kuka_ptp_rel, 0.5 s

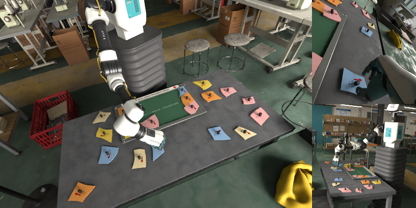R joints 36 19 52 49 -73 -66, 562 -322 44, 0 0 -100, 65 76 0, 19, tips 15 23 125, 16 70 125, 7 44 74, -10 40 66, -21 39 59. Torso joints 445. Base. Camera 914 -512 737, -58 37 -72, 64 76 -13

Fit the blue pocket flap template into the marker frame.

PTP_REL {A1 1.64, A2 -0.59, A3 -6.53, A4 0.45, A5 3.27, A6 -3.94}
GRIP(7.4)
SET_thumb({thumb_x 0.0, thumb_y 8.9, thumb_z -0.7})
SET_index({index_x -0.6, index_y -6.7, index_z 0.2})
